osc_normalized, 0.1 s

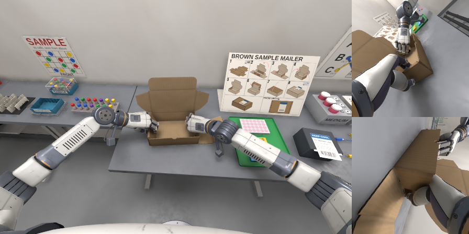R 590 -58 22, 79 3 -61, -6 100 -3, 0, tips 16 42 122, 21 54 125, 4 54 124, -12 53 120, -27 52 109. L 511 148 42, 22 -23 -95, -18 95 -27, 17, tips 15 -34 123, 24 -66 125, 6 -67 125, -10 -43 56, -22 -41 51. Base. Head 3 50. Camera 125 5 619, 64 4 -77, 6 -100 0

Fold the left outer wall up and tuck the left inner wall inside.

[0.000, 0.000, 0.000, 0.000, 0.000, 0.000, 1.00, 0.000, 0.000, 0.000, 0.000, 0.000, 0.000, 0.000, 0.000, 0.000, 0.000, 0.000, 0.000, 0.000, 0.000, 0.000, -0.002, -0.006, 0.006, -0.027, -0.019, -0.003, 0.57, 0.001, 0.010, 0.001, 0.002, -0.007, 0.000, 0.005, -0.008, 0.000, 0.000, 0.000, 0.000, 0.000, 0.000, 0.000, 0.000, 0.000, 0.000, 0.000, 0.000]
